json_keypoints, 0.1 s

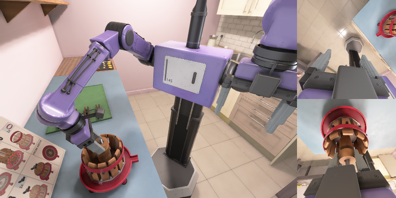R 555 -117 1044, -33 17 -93, -47 -88 0, 48. L 389 260 1267, 0 0 -100, 0 -100 0, 94. Base. Camera 710 216 1468, -68 -48 -56, -59 81 2
{"right": {"points": [594.4, -137.0, 1155.0, 570.8, -86.4, 1043.4, 539.1, -146.6, 1043.6]}, "left": {"points": [388.9, 259.9, 1386.8, 389.1, 202.9, 1266.8, 388.9, 316.9, 1266.8]}, "base": [0.0, 0.0, 0.000]}

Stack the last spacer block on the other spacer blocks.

{"right": {"points": [594.1, -137.3, 1142.4, 568.7, -91.2, 1030.7, 541.6, -142.5, 1030.8]}, "left": {"points": [388.6, 259.6, 1386.9, 388.8, 202.6, 1266.9, 388.6, 316.6, 1266.9]}, "base": [0.2, 0.0, 0.000]}
